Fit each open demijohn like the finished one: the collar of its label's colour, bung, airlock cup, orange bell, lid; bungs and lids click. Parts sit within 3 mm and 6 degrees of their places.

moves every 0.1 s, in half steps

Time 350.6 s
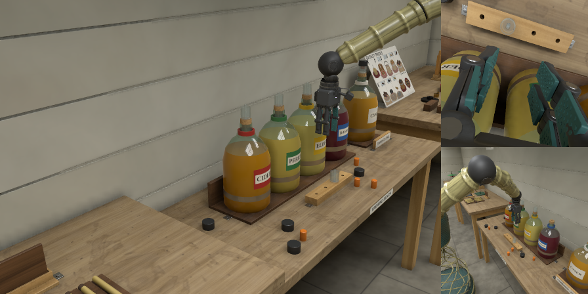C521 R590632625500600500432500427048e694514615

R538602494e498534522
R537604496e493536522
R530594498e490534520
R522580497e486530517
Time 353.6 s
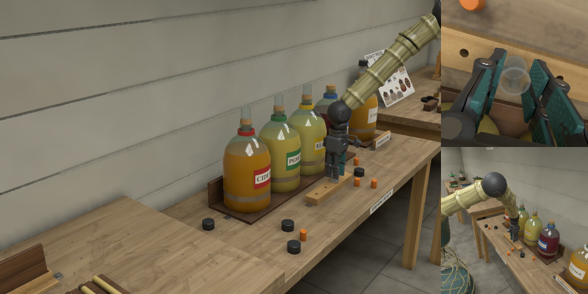C521 R599671624500600500432500427030e686530623

R503454500
R505448504e529478492
R506432515e542478492
R513418525e554474489
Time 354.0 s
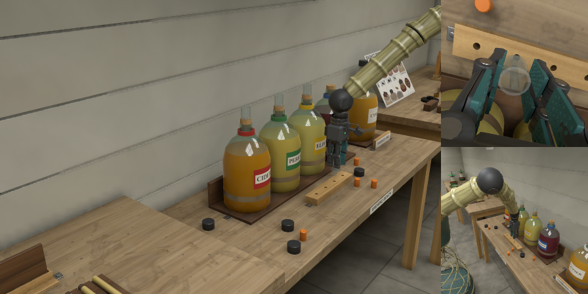C521 R600660626500600500432500427030e693525621

R517408534e558472487
R519406540e557474486
R517404546e555476485
R517406549e548482487
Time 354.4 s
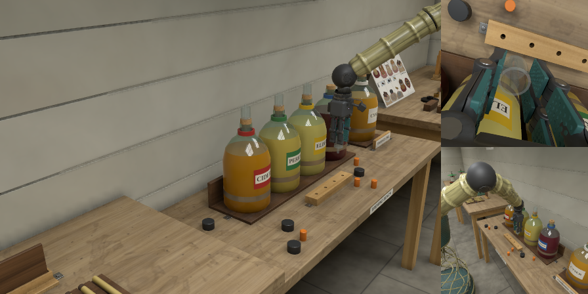C521 R604639634499600500432499427030e706519618

R516408554e543484488
R515410555e535486487
R514412560e529488489
R513416561e520490490
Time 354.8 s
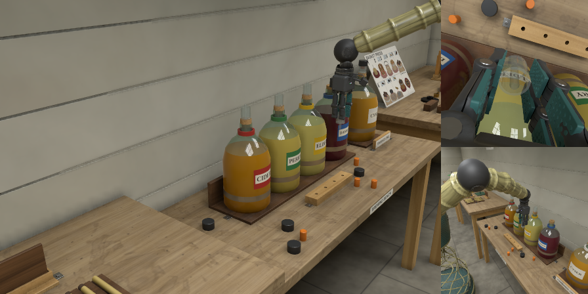C521 R607619647499600500432499427030e715516616

R512420565e513492493
R511420570e507494495
R510422574e498494496
R508428577e490498500
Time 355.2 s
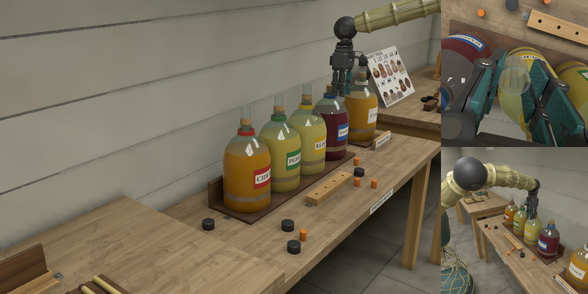C521 R610602662500600499432499427030e717515615

R504434582e482500504
R503440586e472502506
R501448592e463508509
R498456593e453514511
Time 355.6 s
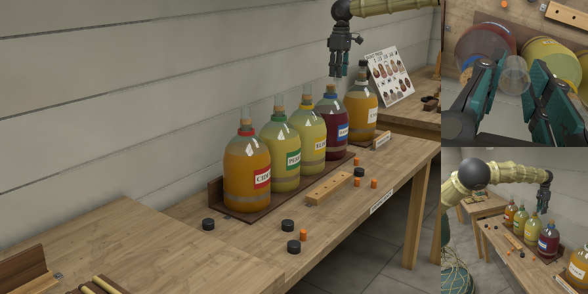C521 R611588681500600499432499427030e711516616

R496470586e452516513
R495484575e452518513
R495496552e464516510
R495504532e478514508
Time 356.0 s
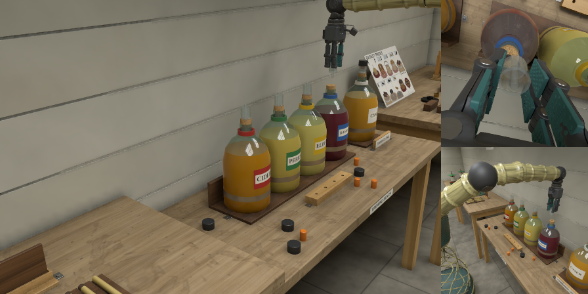C521 R610584697500600499432499427030e701520619

R497504513
hold
hold
hold
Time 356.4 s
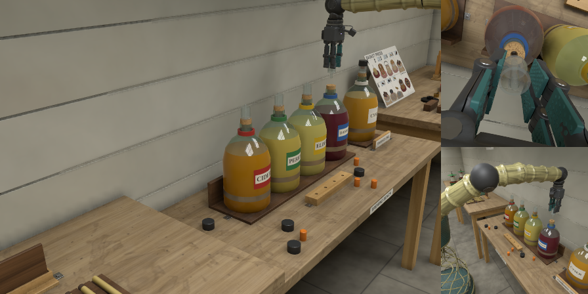C521 R610585699500600500432500427030e700521619

R498518499
R500536500
R501538498
R500528497
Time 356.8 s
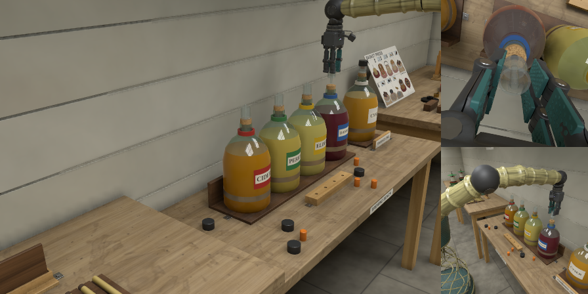C521 R610591700500600500432500427030e700523620

R500522497
R498522499
R498526499
R498526499
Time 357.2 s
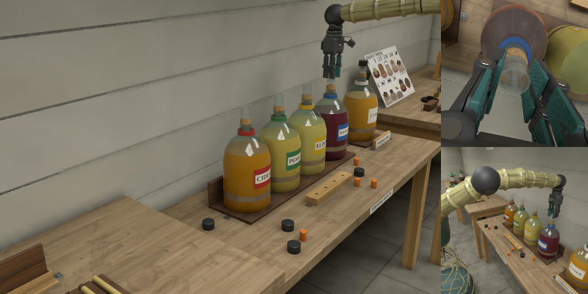C521 R610596699500600500432500427030e701524621

R500516497
hold
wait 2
R498500499
hold
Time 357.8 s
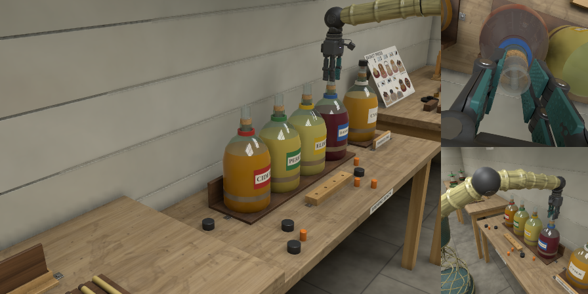C521 R610598699500600500432500427030e701524621

hold
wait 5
R498498499500500500514
hold
hold
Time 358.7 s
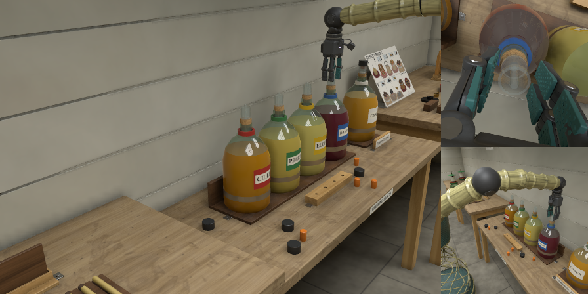C521 R610598699500600500432500427044e700524621

hold
hold
hold
R500482497
R500464497
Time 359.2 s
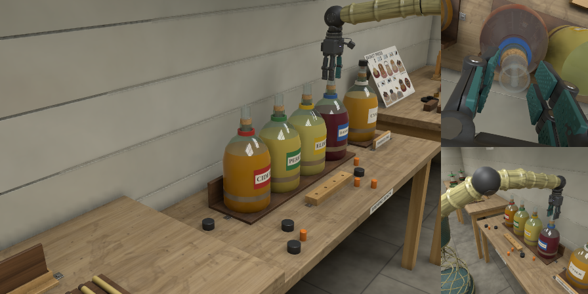C521 R610596699500600500432500427045e700524621

R506452492
R515454484
R532478469
R549510454502500501494e577488489
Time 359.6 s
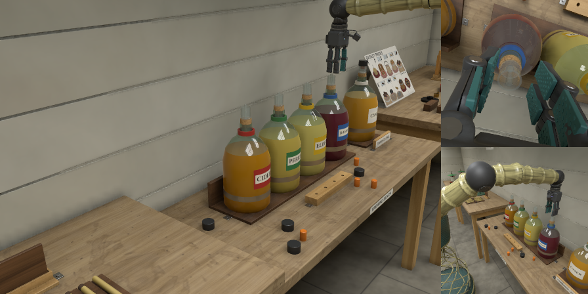C521 R615589694500600500432500427045e705519618

R558540446e593500492
R559558444502500501500e590508492
R554570448e581514494
R549576450500500500500
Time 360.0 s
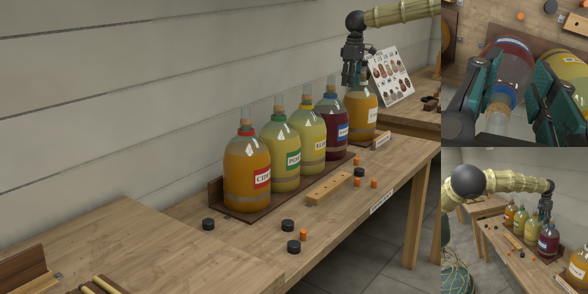C521 R627603683499600502432501427039e725520617

R545580456500500503500
R540588462e554530502
R535592469e542534505
R529596472502500501500e532532507
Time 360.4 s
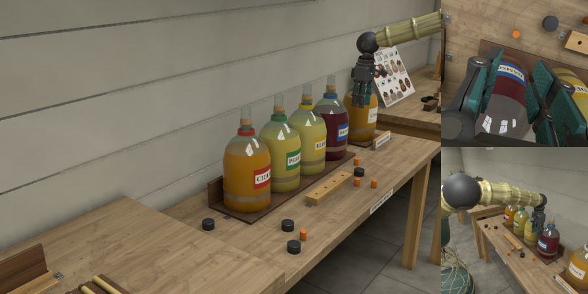C521 R636622675497600503432500427039e736526617

R523596474e523532510
R517598478502500501500e513532513
R513602487502500501500e500534516
R507602495e491534518
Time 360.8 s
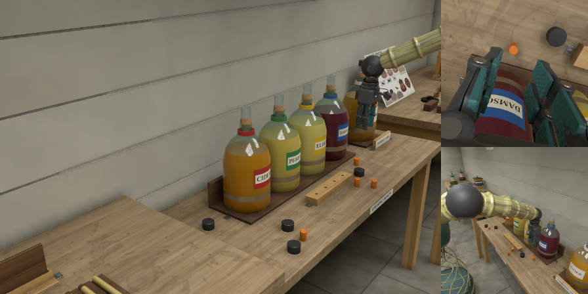C521 R639644672496600504432500427039e739533620

R501604498500500503500e480536522
R497600500e474534523
R493588502503500502500e473532522
R492574504e474528517
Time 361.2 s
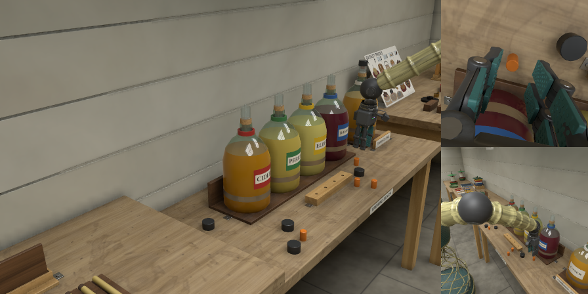C521 R639665672495600505432500427039e733541625

R495552503e480522512
R499532502
R500514500
hold
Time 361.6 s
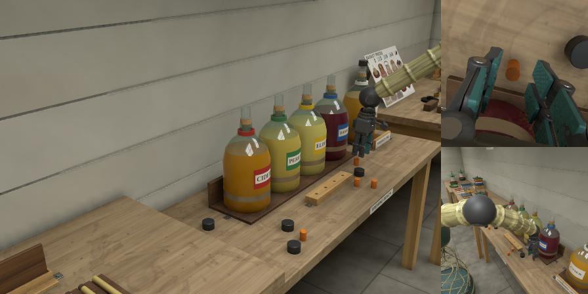C521 R639672673495600505432500427039e730544627

hold
hold
hold
R498518499
R498536496
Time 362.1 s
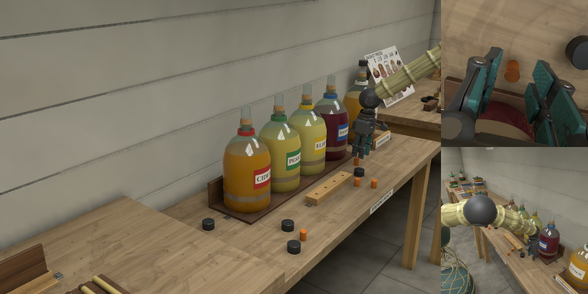C521 R638674672494600505432500427039e729545627

R498538496
R498530499
R500514500
hold
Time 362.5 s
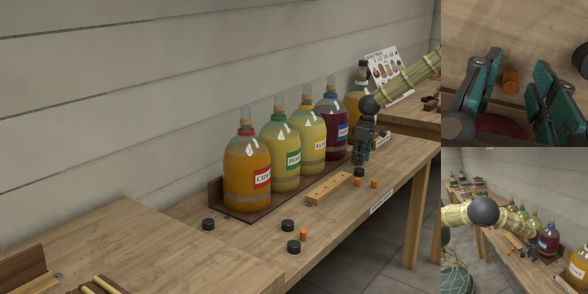C521 R638680672494600505432500427039e726547628

hold
R498498499500500500478
hold
hold
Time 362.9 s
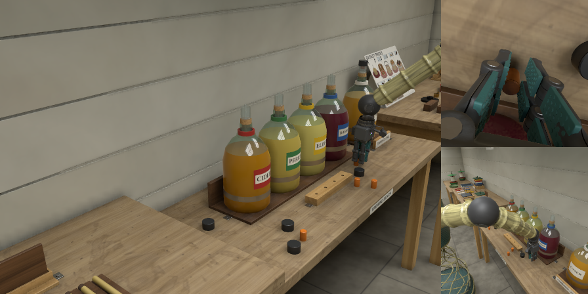C521 R638680672494600505432500427020e726547628

hold
hold
R500500500500500500495
hold
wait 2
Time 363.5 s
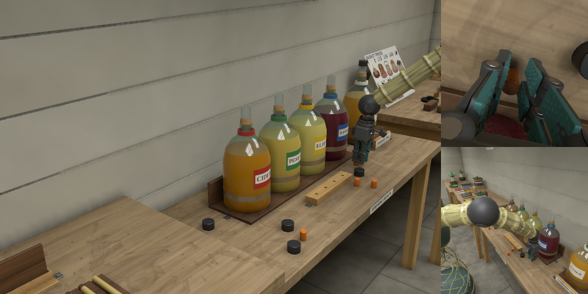C521 R638680672494600505432500427020e726547628

R500478497e514494495
R502454497e523484490
R505426494e532470482
R506406492e538464477
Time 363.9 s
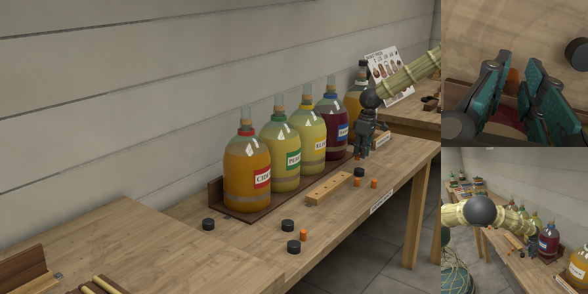C521 R639671672494600505432500427020e731544626

R506394492e543464475
R505388494e539460472
R502390497e531462473
R498386499e528464474
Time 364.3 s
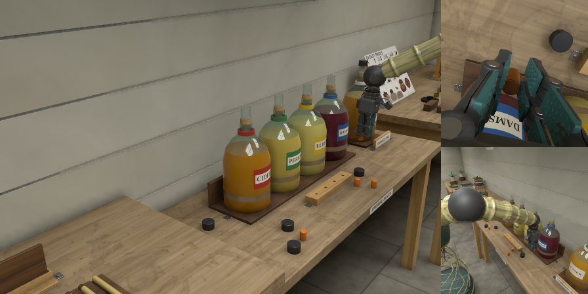C521 R640647671494600505432500427020e740535620

R497388500e520466478
R493386505e513464477
R491390508e502466481
R486390512e496466482
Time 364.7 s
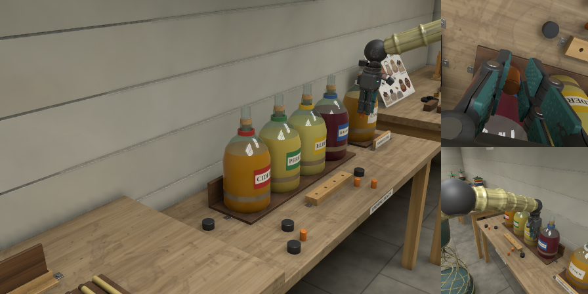C521 R639623672494600505432500427020e743528615

R482392514e488464486
R478394518e480464487
R472396523e469466491
R467400530e459468494
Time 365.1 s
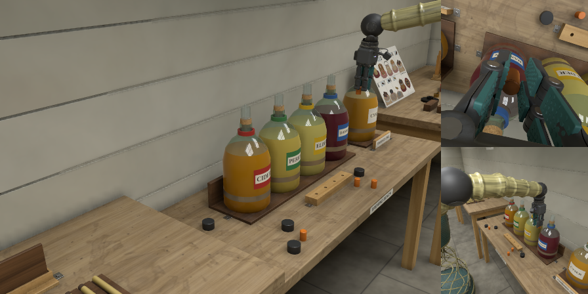C521 R635600676494600505432500427020e739521613

R460404538e447468496
R454412543e436472501
R443424550e422478505
R438436556e411486509
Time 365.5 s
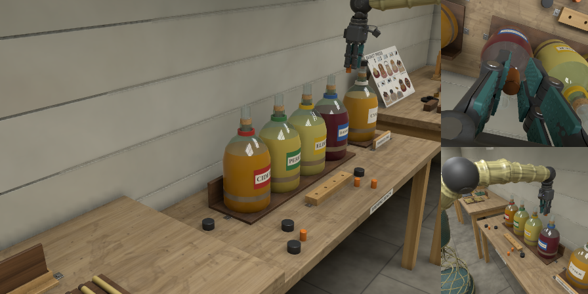C521 R625581686494600504432500427020e725515613

R438468556e413500513
R445494551e424510516
R466516534
R483524515
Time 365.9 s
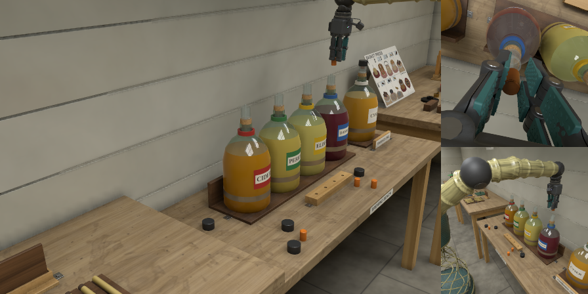C521 R614578696495600504432500427020e709516616

R495516503
hold
hold
hold
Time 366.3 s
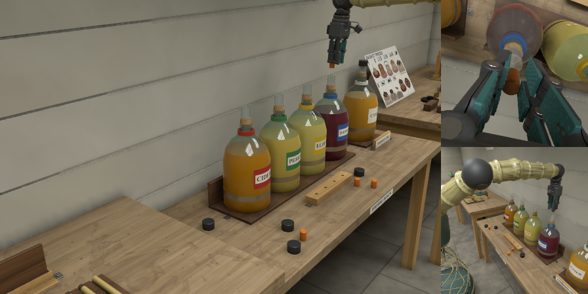C521 R613580697495600505432500427020e708516617

R501500498
hold
R501500498
hold
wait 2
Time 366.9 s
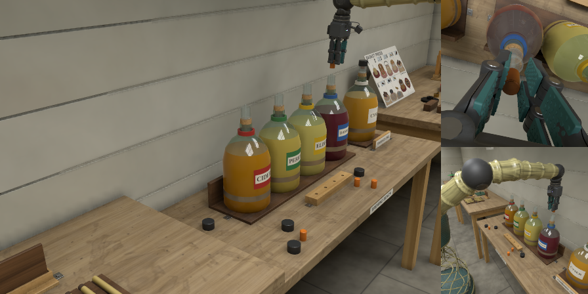C521 R613580697495600505432500427020e708516617

R501516498
R501530498
R500532500
R498524499
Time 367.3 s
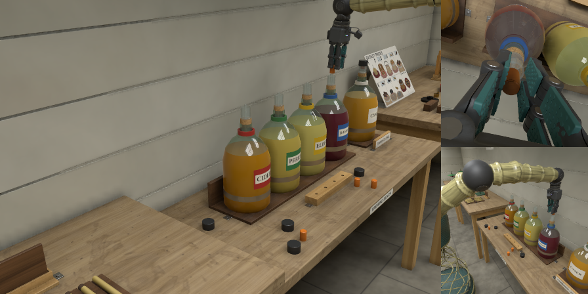C521 R613586697495600505432500427020e709518617

R498524499
R500526497
R501530498e507514508
R500528500
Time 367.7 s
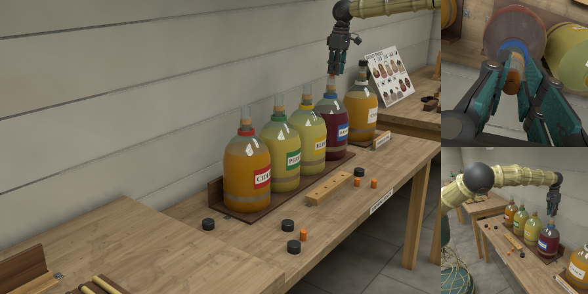C521 R613592697495600505432500427020e709520618

R498516499
hold
R500500497
hold
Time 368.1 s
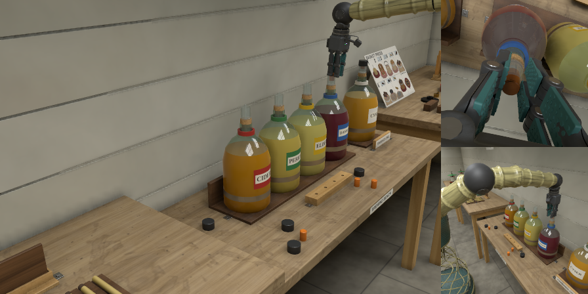C521 R613593697494600505432500427020e710520619

hold
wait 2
R497500500
hold
hold
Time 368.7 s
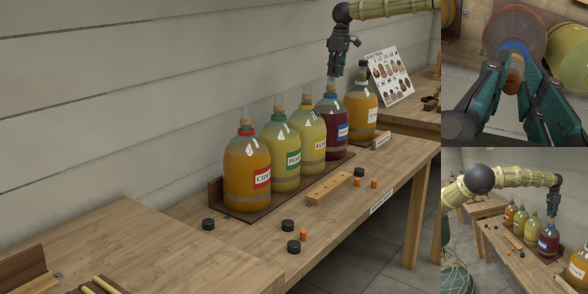C521 R613593697495600505432500427020e709520619

R498500499500500500511
hold
hold
R498498499
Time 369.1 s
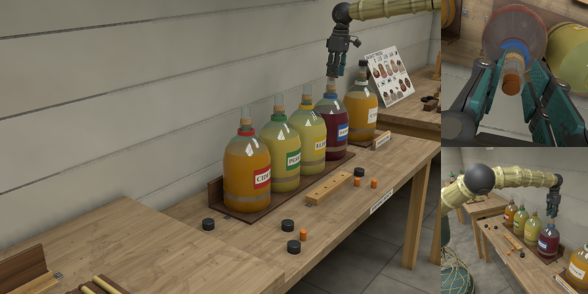C521 R613593697495600505432500427031e709521619

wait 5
R498498499
hold
R498498499
hold
hold
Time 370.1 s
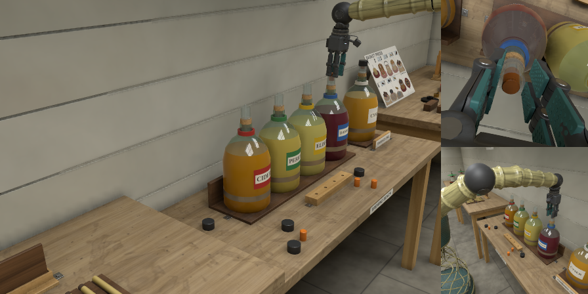C521 R613593697495600505432500427031e709520619

R501484496
R501472488
R510474462
R519490434e552480482
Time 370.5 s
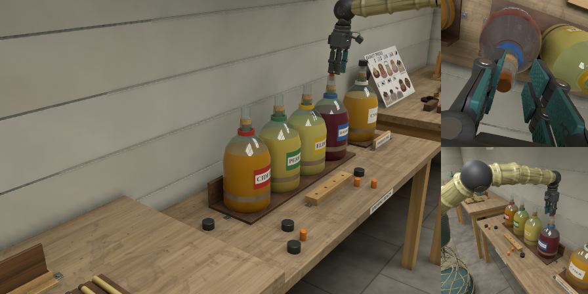C521 R614589692495600505432500427031e711518617

R528512413498500499500e566486481
R528532405498500499507e565490482
R527550404497500498500e560496486
R527558407e551500489
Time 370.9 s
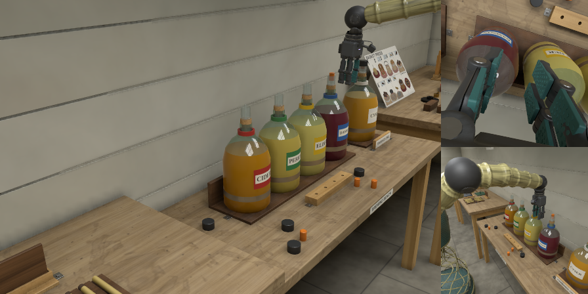C521 R620597671496600505432500427038e725515613

R526566411497500498500e545504492
R525572416e537510496
R522578420497500498500e530512498
R522582423e523514503
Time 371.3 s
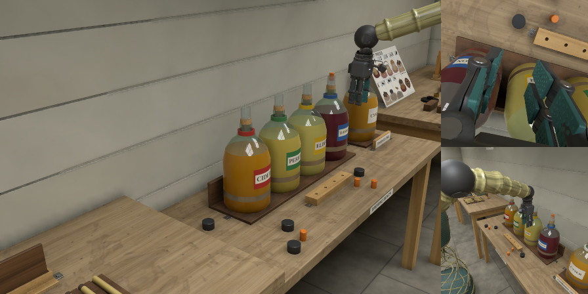C521 R626613654497600504432501427038e734517612

R521584428497500498500e516514505
R521586430e509514507
R519588434e501516508
R518592435497500498500e496518512
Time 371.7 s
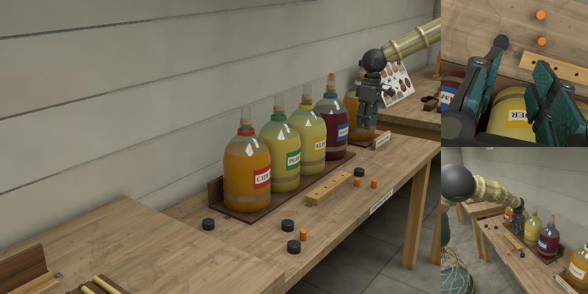C521 R631633639498600503432500427038e736519613

R518594441e488520516
R516594447e481520518
R515598448498500499500e473522522
R514598450e466526524
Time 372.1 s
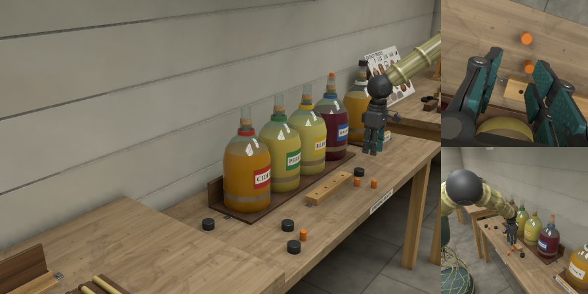C521 R634654627499600501432501427038e732524617

R511590460498500499500e464526523
R508578471e466526521
R505560481e474522517
R502538491e483516512
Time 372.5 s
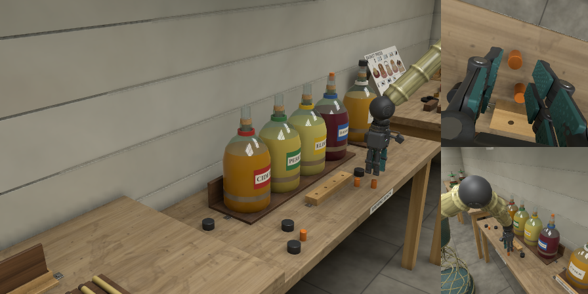C521 R636670621500600501432500427038e724529622

R502516497e492508504
R500504500e499502502
hold
R498498499498500499500
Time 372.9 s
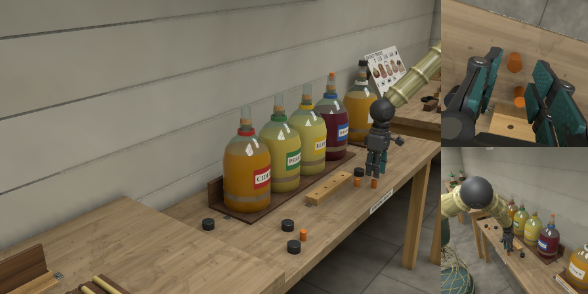C521 R636671621500600501432500427038e723530622

hold
hold
R501520498
R500538497
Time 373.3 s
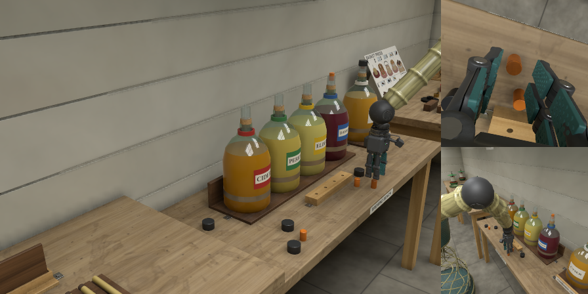C521 R636674621500600500432500427038e722531623

R498540499
R500530500
R501516498
hold
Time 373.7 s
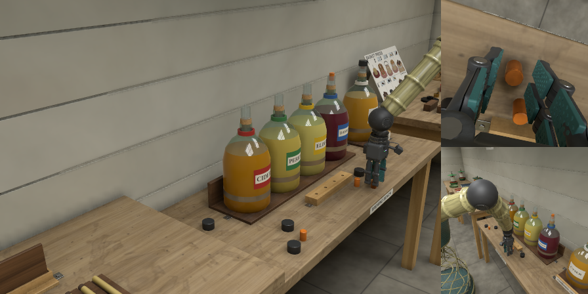C521 R636679621500600500432500427038e717533625

hold
R500500497500500500476
hold
hold
R500498500
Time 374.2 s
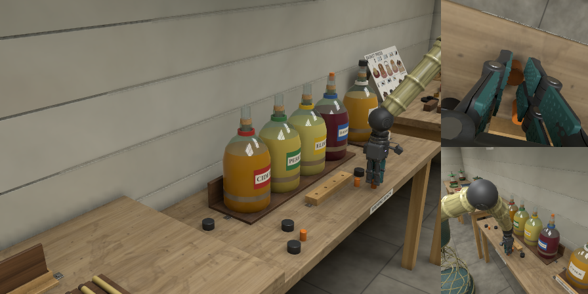C521 R636679621500600500432500427017e717533625

hold
R500500500500500500496
hold
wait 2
R498480499e517496495
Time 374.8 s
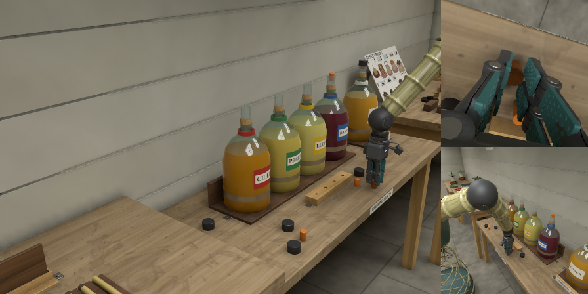C521 R636679621500600500432500427017e717533625

R496460502
R489436507
R480418512e526466480
R474404517e527466478
